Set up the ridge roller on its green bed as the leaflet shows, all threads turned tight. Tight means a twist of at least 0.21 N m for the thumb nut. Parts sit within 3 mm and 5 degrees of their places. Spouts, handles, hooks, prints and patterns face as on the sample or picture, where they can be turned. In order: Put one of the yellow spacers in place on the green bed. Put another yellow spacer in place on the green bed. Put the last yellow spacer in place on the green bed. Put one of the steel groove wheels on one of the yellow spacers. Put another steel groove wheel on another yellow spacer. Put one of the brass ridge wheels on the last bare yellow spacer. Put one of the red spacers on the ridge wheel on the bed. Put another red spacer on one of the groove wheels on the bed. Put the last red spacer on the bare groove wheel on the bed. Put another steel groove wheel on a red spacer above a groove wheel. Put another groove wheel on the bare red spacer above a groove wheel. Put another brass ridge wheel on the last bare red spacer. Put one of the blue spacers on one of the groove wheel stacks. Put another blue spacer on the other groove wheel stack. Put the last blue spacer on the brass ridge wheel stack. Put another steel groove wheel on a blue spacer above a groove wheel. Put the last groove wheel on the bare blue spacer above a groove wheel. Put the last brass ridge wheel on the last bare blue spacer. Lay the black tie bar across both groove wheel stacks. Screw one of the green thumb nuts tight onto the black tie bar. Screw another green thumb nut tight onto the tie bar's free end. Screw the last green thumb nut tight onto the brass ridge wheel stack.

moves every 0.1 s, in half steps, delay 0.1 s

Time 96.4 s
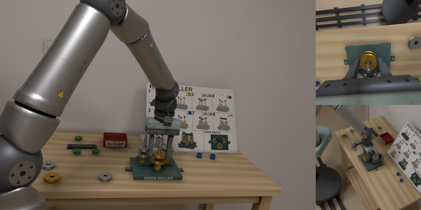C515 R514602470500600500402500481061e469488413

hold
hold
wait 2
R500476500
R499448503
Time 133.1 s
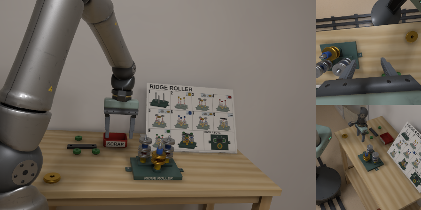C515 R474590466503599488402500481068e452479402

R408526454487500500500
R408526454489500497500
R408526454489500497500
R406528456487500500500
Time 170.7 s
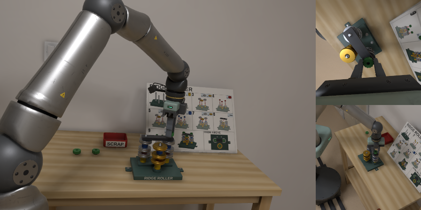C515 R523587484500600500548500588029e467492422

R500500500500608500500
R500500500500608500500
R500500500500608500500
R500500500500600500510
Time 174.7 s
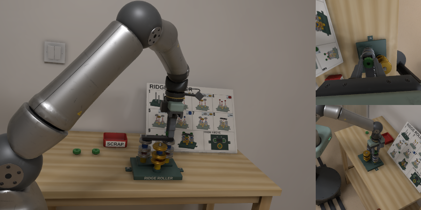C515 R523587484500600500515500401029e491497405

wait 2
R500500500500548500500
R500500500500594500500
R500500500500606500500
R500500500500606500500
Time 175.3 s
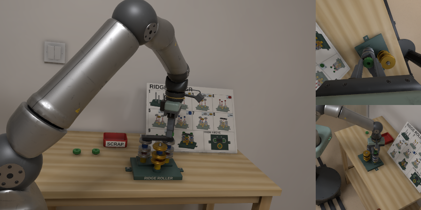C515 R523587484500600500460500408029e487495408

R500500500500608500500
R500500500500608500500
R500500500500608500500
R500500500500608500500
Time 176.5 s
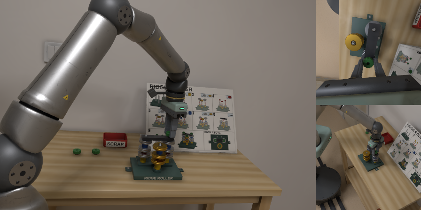C515 R522587484500600500478500597029e472492419

R500500500500608500500
R500500500500608500500e487500511
R500500500500606500500
R500500500500606500500
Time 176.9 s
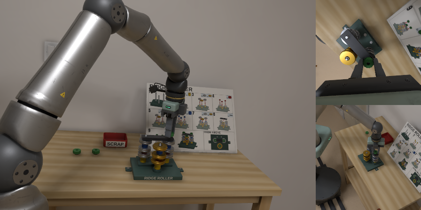C515 R522587484500600500557500582029e468492421

R500500500500608500500
R500500500500608500500
R500500500500608500500
R500500500500600500510
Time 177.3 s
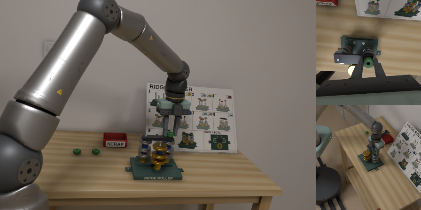C515 R522587484500600500599500513029e464493425

R500500500500562500500
hold
hold
hold
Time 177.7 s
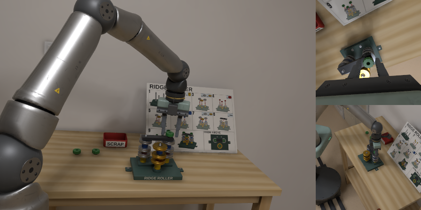C515 R523587484500600500599500486039e462493427

hold
R500500500500456500500
R500500500500414500500
R502500499500400500500
R500500500500398500500
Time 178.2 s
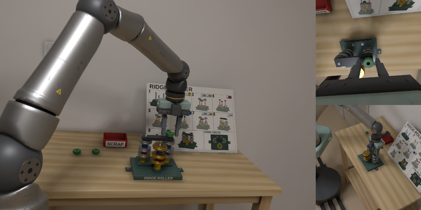C515 R523587484500600500593500537039e465493424

R500500500500400500500
R500498500500400500500
R500498500500398500500
R500500500500398500500
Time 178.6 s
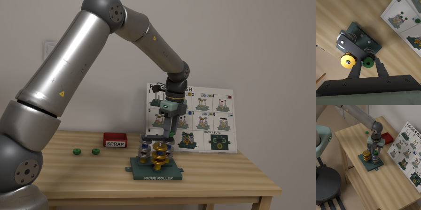C515 R522587484500600500539500592039e469492421

R500500500500400500500
R500500500500400500500
R500500500500400500500
R500500500500400500500e524502482
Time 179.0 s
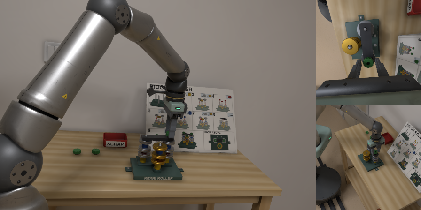C515 R522587484500600500463500593039e473492418

R500500500500398500500
R500500500500398500500
R498500501500400500500
R500500500500400500500
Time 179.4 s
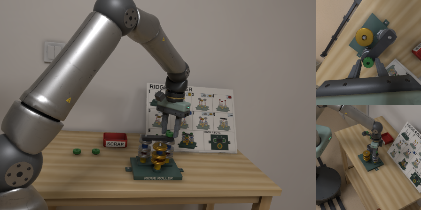C515 R522587484500600500405500531039e477492414

R500500500500398500500
R500502500500398500500
R500502500500400500500
R500500500500400500500
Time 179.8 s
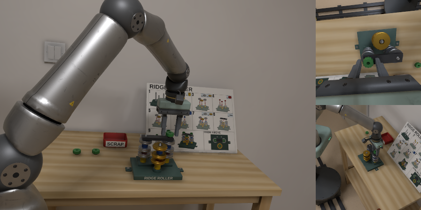C515 R522587484500600500407500463039e482494411

R500500500500400500500
R500500500500408500500
R500500500500442500500
hold
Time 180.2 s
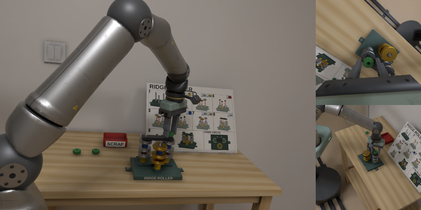C515 R522587484500600500447500415039e485495409

hold
R500500500500500500480
hold
hold
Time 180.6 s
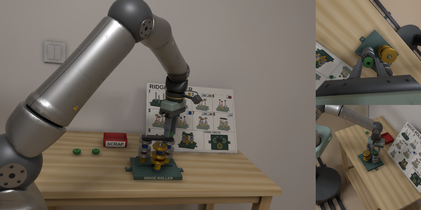C515 R522587484500600500448500414027e486495409

hold
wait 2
R500500500500546500500
R500500500500592500500
R500500500500606500500
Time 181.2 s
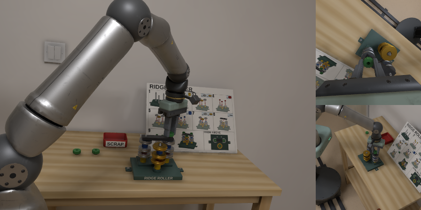C515 R522587484500600500422500437027e483494410

R500500500500606500500
R500500500500606500500e485496511
R499500498500606500500
R499500498500606500500
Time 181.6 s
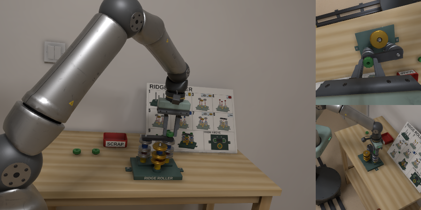C515 R523587484500600500401500514027e479493413

R499500498500606500500
R499500498500606500500
R499500498500606500500
R499500498500606500500
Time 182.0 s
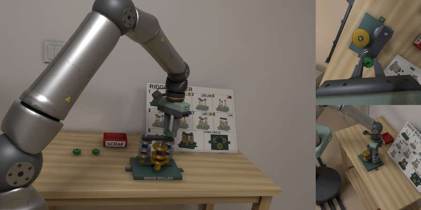C515 R523587484500600500443500582027e474492417

R498500501500606500500
R498500501500606500500
R498500501500606500500
R498500501500606500500
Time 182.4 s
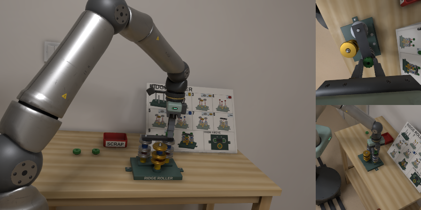C515 R523587484500600500522500598027e470492420

R498500501500606500500
R498500501500606500500
R498500501500604500500
R498500501500606500500
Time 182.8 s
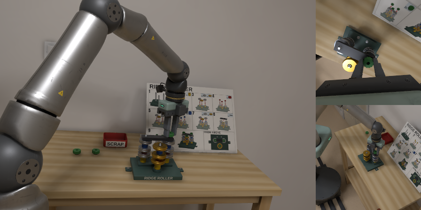C515 R523587484500600500586500551027e465492424

R498500501500604500500
R500500500500586500500
R500500500500564500500
R499500498500536500500
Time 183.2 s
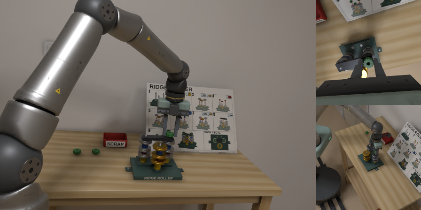C515 R523587484500600500599500488029e462493427

hold
hold
R500500500500502500510
R500500500500502500509
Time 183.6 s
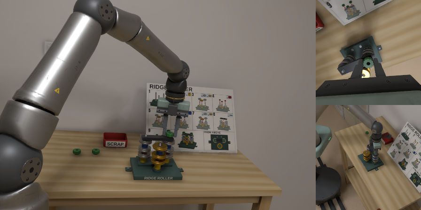C515 R522587484500600500599500485036e462493427

hold
hold
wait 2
R500476500500500500510
R496452501500494500500
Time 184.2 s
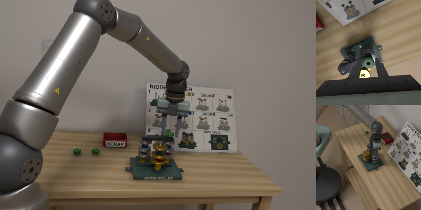C515 R522587484500600500599500485038e461493427

R477454505500468500500
R455472510500438500500
R441498512500418500500
R435520514500408500500e494486481
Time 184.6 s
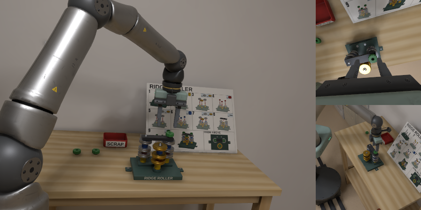C515 R516579486500600500598500518048e458489422

R432530517500406500500
R431530516500404500500
R431532516500404500500
R433532515500404500500
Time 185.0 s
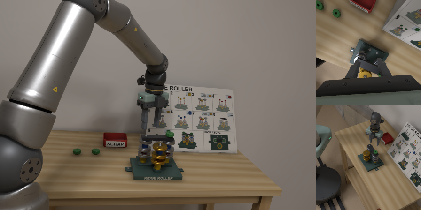C515 R500585489501600500560500580048e457487420

R433532515499404503500
R432532517499404503500
R432532517500406500500
R431530516502406499500
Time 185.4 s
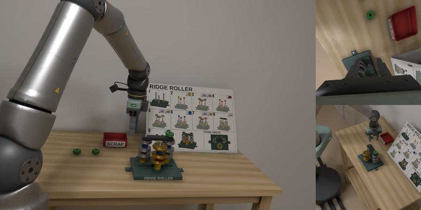C515 R485593493500600500490500600048e456488421

R431532516500404500500
R433532515500404500500
R431532516500404500500
R433532515500404500500
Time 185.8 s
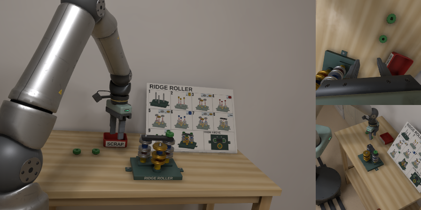C515 R470600496500600500425500566048e456489423

R433534515498406501500
R440534515500414500500
R459532511501442502500
R480530504501472502500
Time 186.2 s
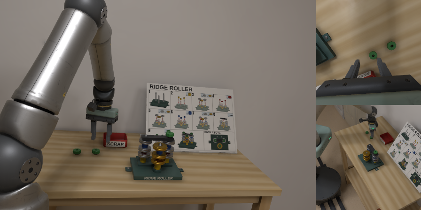C515 R456607499500600500400500505048e457493428

R492520502500490500500
hold
hold
hold
